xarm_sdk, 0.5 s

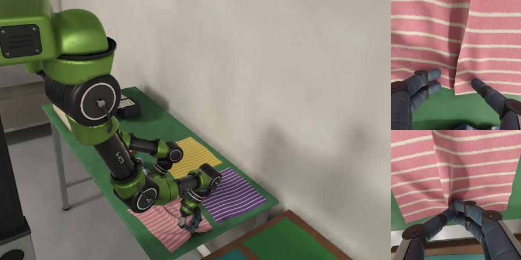R 476 -149 41, 3 -1 -100, 100 0 3, 0, tips 0 -7 145, 12 3 147, -12 3 146. L 460 75 17, 0 0 -100, -100 -1 0, 45, tips 0 32 145, 12 -31 146, -12 -30 147. Base. Camera -150 -887 1071, 54 66 -52, 80 -59 9
right.set_servo_cartesian([475.7, -148.9, 41.2, 178.1, 0.4, 90.2])
right.set_gripper_position(0)
right.move_thumb(0.0, -7.0, 144.6)
right.move_index(11.5, 3.1, 146.6)
right.move_middle(-11.5, 2.8, 146.0)
left.set_servo_cartesian([460.3, 75.4, 17.0, -179.7, 0.2, -89.4])
left.set_gripper_position(304)
left.move_thumb(0.0, 32.0, 145.2)
left.move_index(11.5, -30.5, 146.2)
left.move_middle(-11.5, -29.9, 146.5)
base.move(0.0, 0.0, 0.0)

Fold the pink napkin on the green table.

right.set_servo_cartesian([476.1, -148.9, 41.0, 178.1, 0.4, 90.3])
right.move_thumb(0.0, 20.3, 127.1)
right.move_index(11.5, -19.9, 133.5)
right.move_middle(-11.5, -18.9, 133.8)
left.set_servo_cartesian([459.9, 75.9, 14.0, -179.9, 0.2, -89.3])
left.set_gripper_position(237)
left.move_thumb(0.0, 27.0, 145.2)
left.move_index(11.5, -25.1, 146.2)
left.move_middle(-11.5, -24.9, 146.2)
base.move(0.0, 0.1, 0.0)
